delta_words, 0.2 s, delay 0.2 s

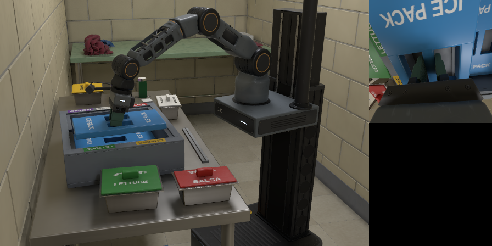R -235 479 1328, -23 97 -7, -30 0 95, 22. Base. Camera 639, 0 34 94, 100 1 0

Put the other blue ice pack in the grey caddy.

R right 2 down 2 near 6 tipaway 0 close 20 B500500500
